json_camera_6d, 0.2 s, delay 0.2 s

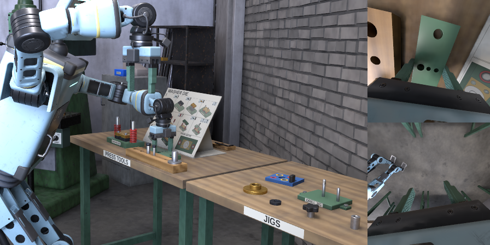R -124 -100 1443, -2 99 16, 77 12 -63, 74. L -94 133 2193, -3 98 18, 82 -8 57, 68. Base. Camera 514, 2 -99 -17
{"right": {"position": [-0.124, -0.100, 1.443], "rotation": [0.641, -0.107, 0.760, 0.767, 0.119, -0.630], "gripper": 0.074}, "left": {"position": [-0.094, 0.133, 2.193], "rotation": [-0.572, -0.161, 0.804, 0.820, -0.077, 0.567], "gripper": 0.068}, "base": [0.000, 0.000, 0.000]}

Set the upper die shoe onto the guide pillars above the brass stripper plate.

{"right": {"position": [-0.125, -0.100, 1.443], "rotation": [0.641, -0.108, 0.760, 0.767, 0.119, -0.630], "gripper": 0.074}, "left": {"position": [-0.093, 0.048, 2.179], "rotation": [-0.587, -0.154, 0.795, 0.809, -0.077, 0.582], "gripper": 0.058}, "base": [0.000, 0.000, 0.000]}
